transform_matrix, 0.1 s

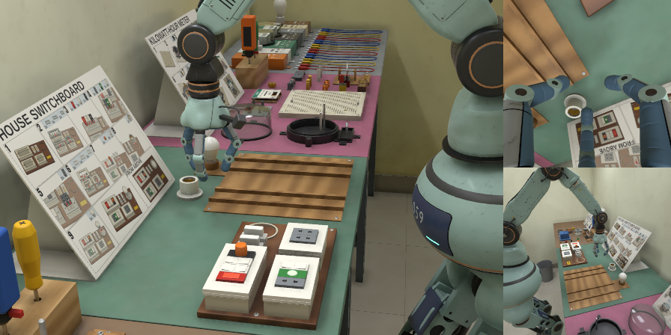R 447 -191 97, 1 0 -100, 100 9 1, 52, tips 0 -34 147, 29 17 146, -30 17 147. Base. Camera 613 1020 611, -19 -90 -39, -98 22 -3
matrix: -0.093 0.996 0.008 0.447 0.996 0.093 -0.004 -0.191 -0.005 0.007 -1.000 0.097; gripper: 0.052; thumb: 0.000 -0.034 0.147; index: 0.029 0.017 0.146; middle: -0.030 0.017 0.147
base: 0.000 0.000 0.000

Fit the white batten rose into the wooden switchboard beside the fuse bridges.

matrix: 0.227 0.974 0.009 0.462 0.974 -0.227 -0.007 -0.242 -0.005 0.011 -1.000 0.094
